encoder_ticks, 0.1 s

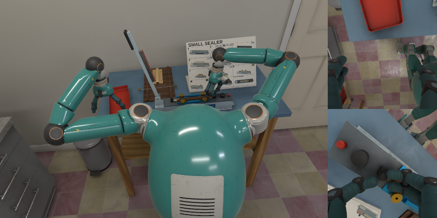R joints 132 69 -80 120 115 -86 -59, 406 -109 82, -6 6 -100, -75 66 8, 14, tips 0 -16 129, 12 15 131, -12 15 131. L joints 127 147 -55 137 -45 115 -60, 183 404 173, 0 0 -100, 0 -100 0, 126, tips 0 75 145, 12 -74 147, -12 -74 147. Torso joints 355. Base. Camera -554 28 826, 74 11 -66, 8 -99 -8
3552,2830,1139,3410,3361,1068,1376,14,0,-16,129,12,15,131,-12,15,131,3496,3717,1420,3605,1534,3361,1363,126,0,75,145,12,-74,147,-12,-74,147,355,0,0,2048

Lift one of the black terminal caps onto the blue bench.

3551,2829,1138,3411,3359,1069,1376,4,0,-11,129,12,12,131,-12,10,131,3496,3717,1420,3605,1534,3361,1363,126,0,75,145,12,-74,147,-12,-74,147,355,0,0,2048
